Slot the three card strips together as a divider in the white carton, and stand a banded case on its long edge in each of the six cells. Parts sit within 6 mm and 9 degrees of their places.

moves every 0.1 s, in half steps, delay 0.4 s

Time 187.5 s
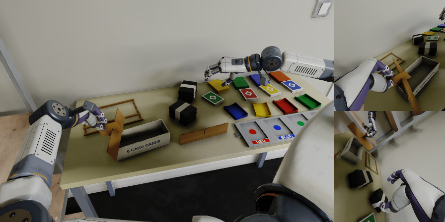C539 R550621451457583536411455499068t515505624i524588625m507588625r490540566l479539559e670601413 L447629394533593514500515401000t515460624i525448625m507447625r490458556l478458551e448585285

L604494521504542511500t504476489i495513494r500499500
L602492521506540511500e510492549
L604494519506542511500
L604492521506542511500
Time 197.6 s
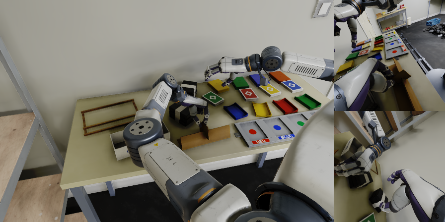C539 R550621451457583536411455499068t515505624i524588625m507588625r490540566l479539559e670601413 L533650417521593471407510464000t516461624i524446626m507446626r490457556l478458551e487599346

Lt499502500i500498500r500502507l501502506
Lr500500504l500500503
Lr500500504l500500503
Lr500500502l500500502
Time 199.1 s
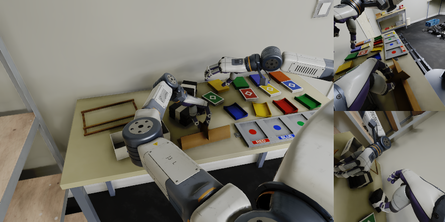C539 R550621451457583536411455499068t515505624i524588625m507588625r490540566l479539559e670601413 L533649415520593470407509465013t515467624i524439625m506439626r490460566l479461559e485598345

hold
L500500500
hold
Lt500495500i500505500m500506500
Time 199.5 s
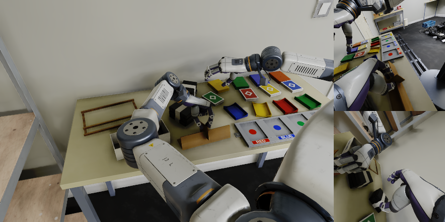C539 R550621451457583536411455499068t515505624i524588625m507588625r490540566l479539559e670601413 L535647411520592467406508466013t515467624i524439625m506439626r490460566l479461560e483598343

hold
Lt500495500i499506500m500506500
Lt500496500i499506500m500506499
Lt500496500i500505500m500505500
Lt500499499i500501499m500501499
Lt501488495i499505497m500505497r500500498l500500499
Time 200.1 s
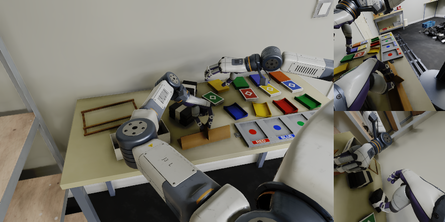C539 R550621451457583536411455499068t515505624i524588625m507588625r490540566l479539559e670601413 L535647411520592467406508466004t515463624i524444626m506444626r490460566l479461560e483598343

Lt503477490i497510495m499510494r500500497l501500497
Lt504471486i496513494m499513492
Lt504473487r500500497l501499497
Li497514494m498513493r500500497l501500497
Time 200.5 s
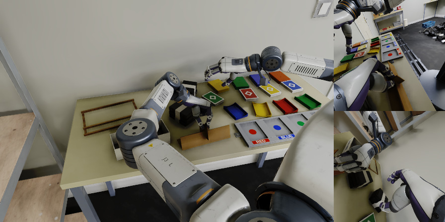C539 R550621451457583536411455499068t515505624i524588625m507588625r490540566l479539559e670601413 L535647411520592467406508466001t515462625i524447626m506447626r490460566l479461560e483598343

Lr500500497
Lr500500497l500500498
hold
Lm496513492r500499497l500499498
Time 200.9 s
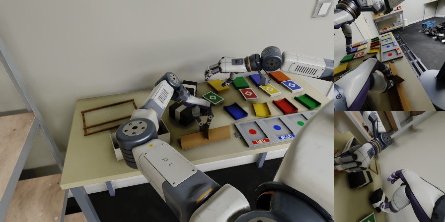C539 R550621451457583536411455499068t515505624i524588625m507588625r490540566l479539559e670601413 L535647411520592467406508466000t516459623i522447625m509448625r490460562l479461556e483598343

L500498498502500500500
L501496496505500503500
L504494491511500504500r499499499l500499499
L506494483521500508500
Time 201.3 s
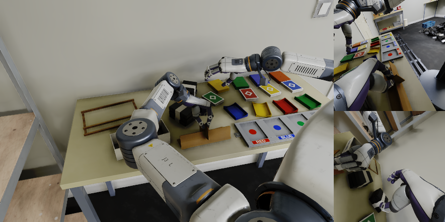C539 R550621451457583536411455499068t515505624i524588625m507588625r490540566l479539559e670601413 L535647411520592467406508466000t516459623i523447625m509447625r491460559l479460553e483598343

L507492477529500510500e449484459
L508492473533500511500t503474488i498513494r500499499l500499499e446478454
L508492471533500511500
L510496471533500509500
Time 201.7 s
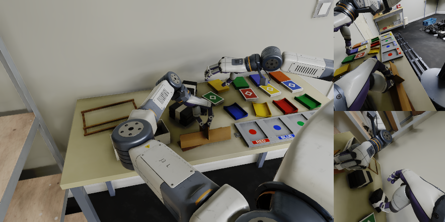C539 R550621451457583535411455499068t515505624i524588625m507588625r490540566l479539559e670601413 L536646410517595473406508467000t516459623i523447625m508447625r490459557l479459552e479597341

L509496477527500508500
L506498483520500504500
L502498490512500502500i496511495r500499499
hold
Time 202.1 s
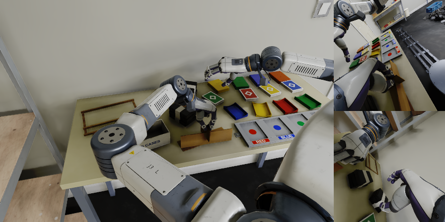C539 R550621451457583535411455499068t515505624i524588625m507588625r490540566l479539559e670601413 L537645405510599495405508469000t516460624i525448625m508447625r490458556l478458551e469593332

L500500500
hold
hold
hold
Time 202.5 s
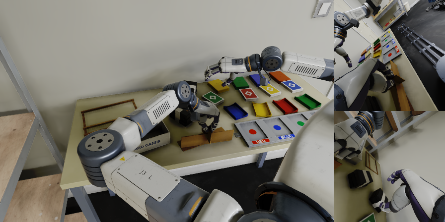C539 R550621451457583536411455499068t515505624i524588625m507588625r490540566l479539559e670601413 L537645403508600505405509470000t516460624i524447625m508447625r490457556l478458551e466593328

L500502500500498500500
L500502500500496500500
L500502500500496498500
L500502502500496498500
L500502502502496498500
L500502502502494498500
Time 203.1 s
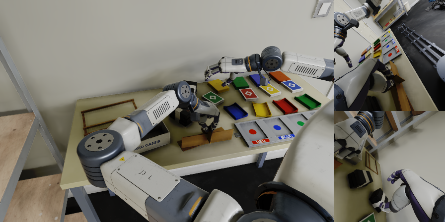C539 R550621451457583536411455499068t515505624i524588625m507588625r490540566l479539559e670601413 L537645403508600505405509469000t516459623i523447625m508447625r490457556l478458551e466593328

L498502500
L498504500500496498500
L498504500500496498500
L500504500
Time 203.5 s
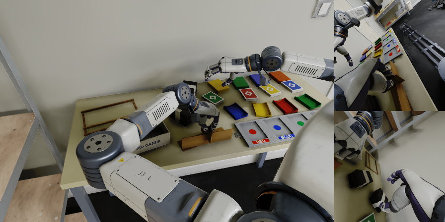C539 R550621451457583536411455499068t515505624i524588625m507588625r490540566l479539559e670601413 L537645404509599506406510466000t516459623i523447625m508447625r490457556l478458551e465593327

L500504500500496500500
hold
hold
hold
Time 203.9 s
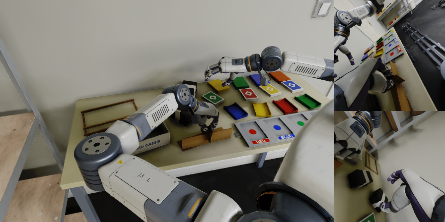C539 R550621451457583536411455499068t515505624i524588625m507588625r490540566l479539559e670601413 L537645404510599507408512464000t516459623i523447625m508447625r490457556l478458551e465594326

L498498500
L498492498500500498500
L502492488500498498500
L507494475501498496500
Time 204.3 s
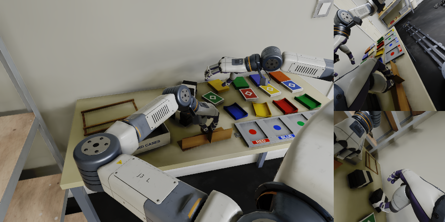C539 R550621451457583536411455499068t515505624i524588625m507588625r490540566l479539559e670601413 L537645404510599507408512463000t516459623i523447625m508447625r490457556l478458551e465594326

L511500466501496496500e484492478
L509502465
L507506475500498498500
L503510484
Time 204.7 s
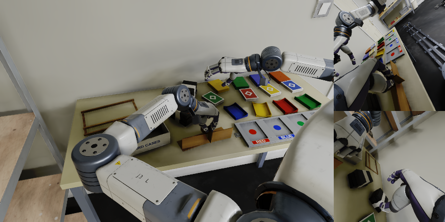C539 R550621451457583535411455499068t515505624i524588625m507588625r490540566l479539559e670601413 L538644402511599507409513462000t516459623i523447625m508447625r490457556l478458551e463593325

L501508494
hold
hold
hold
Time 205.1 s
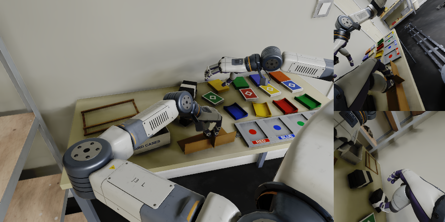C539 R550621451457583536411455499068t515505624i524588625m507588625r490540566l479539559e670601413 L539645396513599508409515460000t516459623i523447625m508447625r490457556l478458551e461593321

hold
hold
L502500500
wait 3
L500502500500498500500
L500504500498498500500
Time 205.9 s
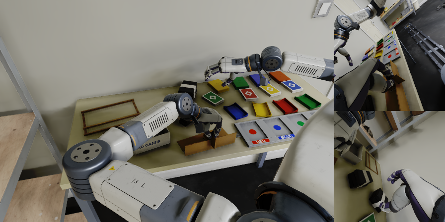C539 R550621451457583536411455499068t515505624i524588625m507588625r490540566l479539559e670601413 L539646396513599508409515461000t516459623i523447625m508447625r490457556l478458551e461593321

hold
hold
hold
Lt502474487m497514492
L500502500500502500500
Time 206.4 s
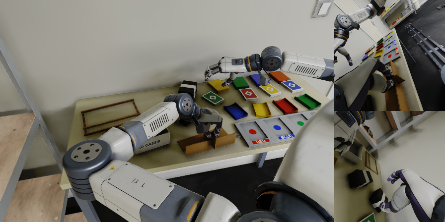C539 R550621451457583536411455499068t515505624i524588625m507588625r490540566l479539559e670601413 L539646396513599507410515460000t516459623i523447625m508447625r490457556l478458551e461593321

L500502500500506500500
L502502500500508502500i498511495m496515491
L502502500499510504500
L502502500499510504500
L500502502499508504500i497510496m499513493
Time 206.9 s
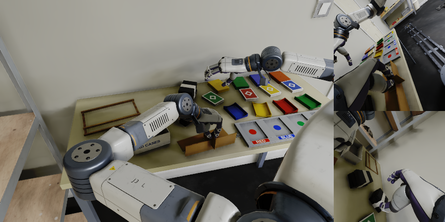C539 R550621451457583536411455499068t515505624i524588625m507588625r490540566l479539559e670601413 L540646396513599507409515461000t516459623i523447625m509448625r490457556l478458551e461593322

L500502500497508504500
L500504500498508502500
L502508500498508502500t502475488i497511495m496515491
L500510502
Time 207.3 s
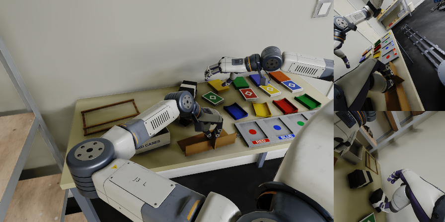C539 R550621451457583536411455499068t515505624i524588625m507588625r490540566l479539559e670601413 L540646396511599506407512466000t515459623i525447625m506447625r490457556l478458551e462594323

L500512500
hold
hold
hold
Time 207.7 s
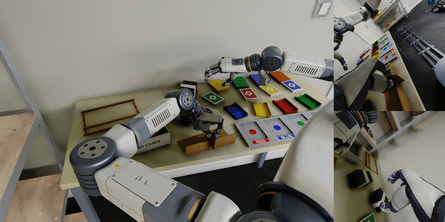C539 R550621451457583536411455499068t515505624i524588625m507588625r490540566l479539559e670601413 L540647396510599504405511471000t515459623i525447625m509447625r490457556l478458551e463594325

L500510500
L500512500
L500514500
L498514502t503475488i497510496m496516491
L498514502
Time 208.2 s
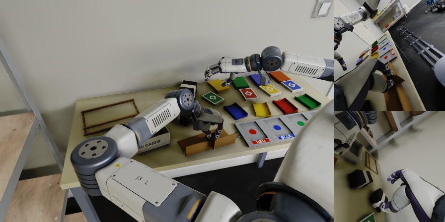C539 R550621451457583536411455499068t515505624i524588625m507588625r490540566l479539559e670601413 L540647396510599504405511471000t515459623i525447625m509447625r490457556l478458551e464594325

hold
L500512500m499513493
hold
hold
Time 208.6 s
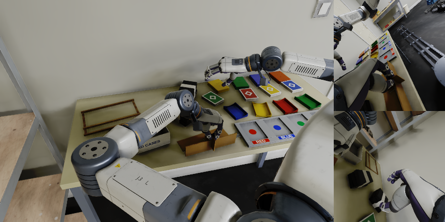C539 R550621451457583536411455499068t515505624i524588625m507588625r490540566l479539559e670601413 L540648396510599504405511471000t515459623i525447625m506447625r490457556l478458551e464595325

Li496511495m496517490
R500502500500496500500t500504500i500497500m500498500 L500510500
R498504498500492498500t500509500i500495500m500496500r500500498l500500498 Li497512495m497516491
R500510492501486496500t500501500i500499500m500499500r501500500l500499500 L500506500i497514494m499513493
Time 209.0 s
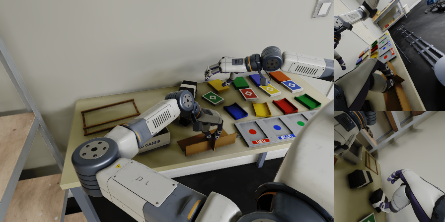C539 R550621451457583536411455499068t515505624i524588625m507588625r490540566l479539559e670601413 L540648396510599504405511471000t516459623i525447625m509447625r490457556l478458551e464595325

R497516485504478493500r500500501l500500501 L500504500m500511494
R498520479504468491500r500500501l500500501 L500502500i497513495m501510495
R497520475504462489500 L498500500
R495520473504460489500 L498496500m501512494
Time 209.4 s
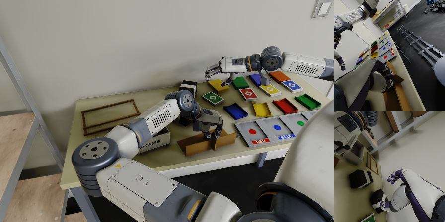C539 R550622450457583534411456495059t515511624i524584625m507585625r490540565l479539559e670601414 L540648396510599504405511471000t515459623i524446625m504448625r490457556l478458551e464595325

R495522473505460487500 L500492500i496511495m500513493
R495522473505458487500 L500488500m499514492
R497522475505458487500 L500486500t501475488m497516490
R495522474505460487500 L500482500i496512495m498515491e498482502
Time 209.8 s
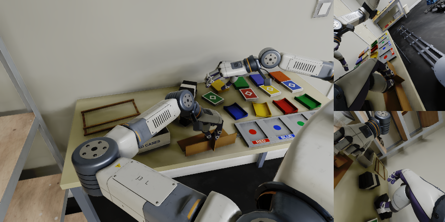C539 R549626445456586526411462474064t515507624i524586625m507587625r490540566l478539560e668604415 L540648396510599504405511471000t516459623i526447625m506447626r490457556l478458551e464595325

R495522474505460487500 L500478500m499513493
R495520474505460487500 L500476500
R495520474505460487500 L500476498
R493520472505460487500 L499476494t502476489i497514494m501511494
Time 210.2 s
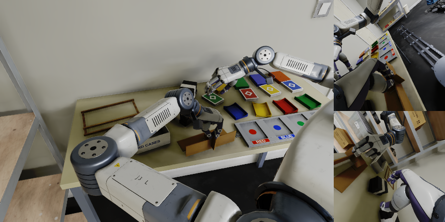C539 R548630440457589517419471449064t515507624i524586625m507587625r490540566l478539560e661610417 L540645396510599504405511471000t516459623i524446625m505447625r490457556l478458551e463593325

R493520472505460487500 L497478485
R493520474505460487500 L497480477
R493520474505460487500 L496486471i496511495m500513492
R493520474505460487500 L495492466
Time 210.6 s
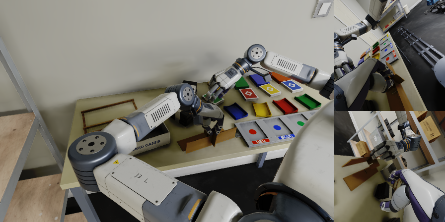C539 R548634435461592509433479429064t515507624i524586625m507587625r490540566l478539560e652614420 L540641396510599504405511471000t515459623i524446625m504447625r490457556l478458551e463590325

R493518474507460487500 L493496462t502475488m498514492
R491518474507460485500e446496516 L496498460m496516491
R491518474505460485500e444496513 L496500458
R491516476505460485500 L494502460
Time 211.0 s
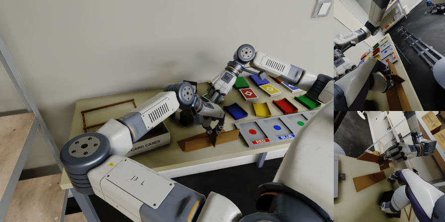C539 R547638429467595503453486413064t515507624i524586625m507587625r490540566l478539560e643617423 L539638391510599504405511471000t516459623i525447625m509447625r490457556l478458551e460589321

R491516476505460487500 L494502460m500512493
R489516475505460487500 L493500462
R489514475505460485500 L495500462
R489514475507460485500e446480514 L497500467m497515491
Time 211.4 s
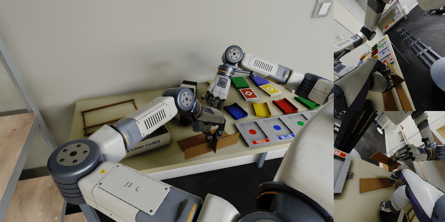C539 R545641424476597499476493403064t515507624i524586625m507587625r490540566l478539560e632617426 L538638383510599504405511471000t515459623i525447625m505448625r490457556l478458551e457588315

R491512476507460485500e449462518 L496500471
R491514476507460485500e455452520 L497500475
R491514476505462487500e452454515 L496500479i496512495m501511494
R491524476505464487500e451462510 L498500481
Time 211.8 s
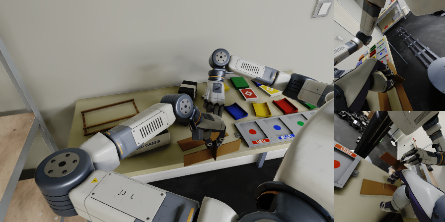C539 R544644420486599497502497400064t515507624i524586625m507587625r490540566l478539560e621616427 L537638376510599504405511471000t516459623i525447625m508447625r490457556l478458551e454588309

R490536478504466489500e454474505 L497500485
R493544484504476491500e465480503 L498500489m499513492
R495542493e482490500 L499500494
R500530498500496498500 L501500496m497514492
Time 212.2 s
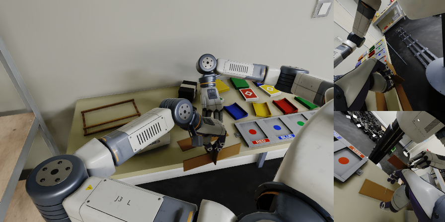C539 R542647415496600499528500404064t515507624i524586625m507587625r490540566l478539560e612608430 L536638372510599504405511471000t515459623i525447625m506447625r490457556l478458551e453588306

Lm496515491
hold
R500500500 Li496513494m499513493
Lm500512494
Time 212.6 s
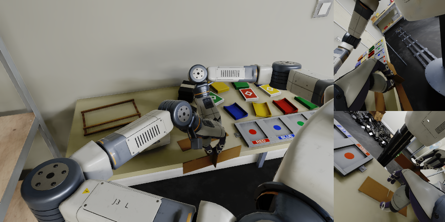C539 R541655413500600500538500407064t515507624i524586625m507587625r490540566l478539560e608605431 L536638370510599504405511471000t516459623i525447625m508447625r490457556l478458551e452587304

Lm501511495
Li497514494m503509496
Lm502511494
hold
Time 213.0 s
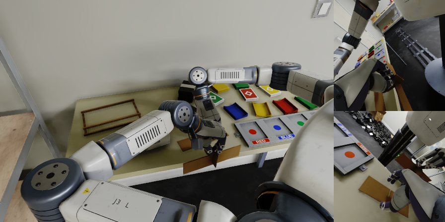C539 R541655413500600500538500408064t515507624i524586625m507587625r490540566l478539560e608606431 L536638370510599504405511471000t515459623i524447625m502448625r490457556l478458551e452587304

Li496512494m500513492
hold
Li496511495m498514492
hold
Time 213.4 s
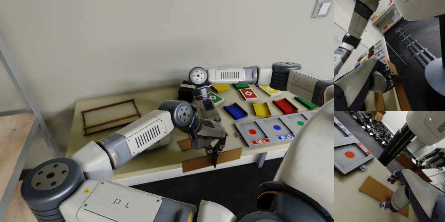C539 R541655413500600500538500408064t515507624i524586625m507587625r490540566l478539560e608606431 L536638370510599504405511471000t515459623i525448625m506447626r490457556l478458551e452587304

R500504500
R498512500 Lt501476489i495512495m497515492
R498522500
R498530502
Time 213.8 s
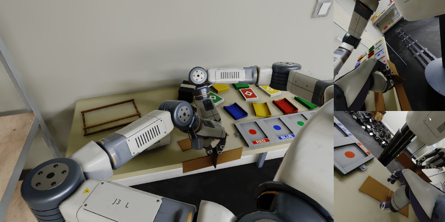C539 R542655413500600500538500408064t515507624i524586625m507587625r490540566l478539560e608606431 L536638370510599504405511471000t516459623i525447625m508447625r490457556l478458551e452587304

R500530502 Li497516493m502509495
R500526500
R500518500
Li497514494m501511494
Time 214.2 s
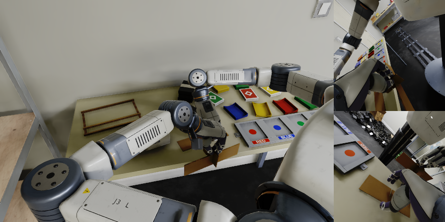C539 R541659413500600500538500408064t515507624i524586625m507587625r490540566l478539560e608607430 L536638370510599504405511471000t515459623i522446626m502449625r490457556l478458551e452587304

Lm500512493
hold
hold
Rm499500501
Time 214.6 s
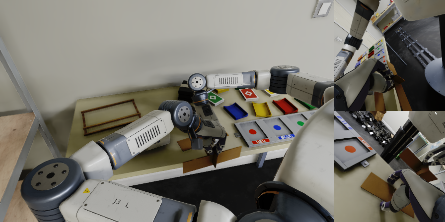C539 R541662413500600500538500408064t515507624i524586625m507587625r490540566l478539560e607609430 L536638370510599504405511471000t515459623i524447625m505447625r490457556l478458551e452587304

hold
Rt500505500i500494500m500495500
R500504500m500495500
Rt500505500
Rt500505500i500495500m500495500
Ri500495500m500495500
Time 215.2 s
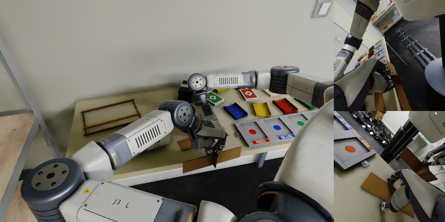C539 R541662413500600500538500408064t515507624i524586625m506586625r490540566l478539560e607609430 L536638370510599504405511471000t515460623i525448625m504447625r490457556l478458551e452587304

Rt500505500i500495500m500495500
Ri500495500m500495500
Rt500505500i500495500m500495500
Rt499500500i500495500m500495500 Lt501475488
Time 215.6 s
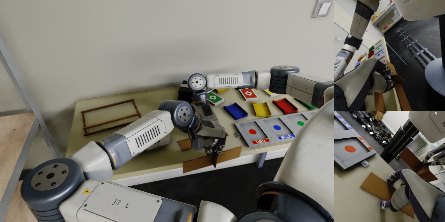C539 R541662413500600500538500408054t515511624i524579625m506581625r490540566l478539560e607609430 L536638370510599504405511471000t515460623i525448625m504447625r490457556l478458551e452587304

Rt500503500i500499500m499500500
Rt500507499i500498499m500499499r500500498l500500499
Rt500508499m500499499r500500497l501500497
Rt500509500i499497500m500497500r500500497
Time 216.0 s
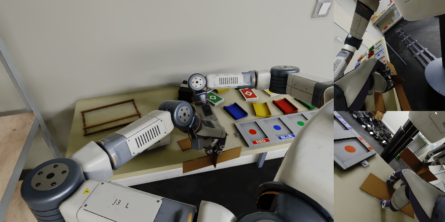C539 R541662413500600500538500408048t515513624i524576625m506576625r490540566l478539560e607609430 L536638370510599504405511471000t515460623i525448625m504447625r490457556l478458551e452587304

Rt500507500i499497500m500496500r500500497l501500497 Lt501476489i495514493m502513493
Rt501507500i500496500m500496500r500500497
Rt501508499m500496499r500500497l500500498
Rt501509499i500496500m500495499r500500497l500501498
